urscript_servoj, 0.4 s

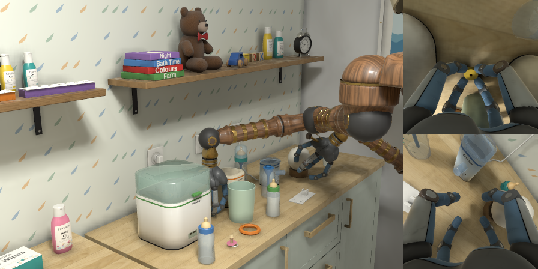R joints 75 35 -92 136 28 -87 118, 626 -171 931, 62 25 -74, 28 -96 -9, 76, tips 0 -47 179, 48 0 179, 0 48 179, -48 0 179. L joints -39 79 99 104 -77 -84 92, 647 356 868, 0 1 -100, 93 -37 0, 30, tips 0 26 178, 25 0 179, 0 -24 179, -25 0 178. Torso joints 316. Base. Camera -605 1354 1561, 77 -59 -24, -61 -79 -2
servoj([1.3133, 0.6041, -1.5974, 2.3814, 0.4920, -1.5114, 2.0521]) # right
rq_move(156) # right
set_thumb([0.000, -0.047, 0.179]) # right
set_index([0.048, 0.000, 0.179]) # right
set_middle([0.000, 0.048, 0.179]) # right
set_ring([-0.048, 0.000, 0.179]) # right
servoj([-0.6852, 1.3770, 1.7239, 1.8233, -1.3441, -1.4692, 1.6015]) # left
rq_move(215) # left
set_thumb([0.000, 0.026, 0.178]) # left
set_index([0.025, 0.000, 0.179]) # left
set_middle([0.000, -0.024, 0.179]) # left
set_ring([-0.025, 0.000, 0.178]) # left
set_torso([0.316])
set_base([0.000, 0.000, 0.0000])

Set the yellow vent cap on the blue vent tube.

servoj([1.0754, 0.7680, -1.3809, 2.3531, 0.6150, -1.6472, 2.0759]) # right
rq_move(160) # right
set_thumb([0.000, -0.046, 0.179]) # right
set_index([0.046, 0.000, 0.179]) # right
set_middle([0.000, 0.046, 0.179]) # right
set_ring([-0.046, 0.000, 0.179]) # right
servoj([-0.6885, 1.4362, 1.6565, 1.8498, -1.4186, -1.5199, 1.5132]) # left
rq_move(237) # left
set_thumb([0.000, 0.003, 0.165]) # left
set_index([-0.009, 0.000, 0.156]) # left
set_middle([0.000, 0.009, 0.156]) # left
set_ring([0.008, 0.000, 0.157]) # left
set_torso([0.317])
set_base([0.000, 0.000, 0.0002])
